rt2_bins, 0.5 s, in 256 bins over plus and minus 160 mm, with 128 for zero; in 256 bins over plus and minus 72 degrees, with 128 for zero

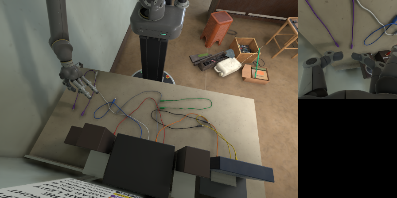R 514 -367 114, 45 8 -89, 11 98 14, 22, tips 0 -23 158, 30 125 157, 0 22 160, -30 125 157. Base. Camera 817 158 863, -42 -10 -90, -22 98 0

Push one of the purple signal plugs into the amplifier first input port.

0 187 153 94 125 116 126 219 128 128 128 128 128 128 128 128 128 128 128 128 128 128 128
